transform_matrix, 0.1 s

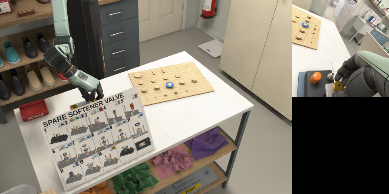R 609 339 155, 0 0 -100, 1 100 0, 23, tips 19 35 148, 32 77 150, 7 77 150, -14 51 68. Base. Camera 1536 791 1042, -73 -16 -66, -20 98 -1
matrix: -1.000 0.008 -0.005 0.609 0.008 1.000 -0.004 0.339 0.005 -0.004 -1.000 0.155; gripper: 0.023; thumb: 0.019 0.035 0.148; index: 0.032 0.077 0.150; middle: 0.007 0.077 0.150; ring: -0.014 0.051 0.068
base: 0.000 0.000 0.000

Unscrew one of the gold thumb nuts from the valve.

matrix: -0.934 0.358 -0.006 0.609 0.358 0.934 -0.002 0.340 0.005 -0.004 -1.000 0.155; gripper: 0.034; thumb: 0.019 0.028 0.148; index: 0.031 0.084 0.150; middle: 0.007 0.084 0.149; ring: -0.014 0.049 0.073
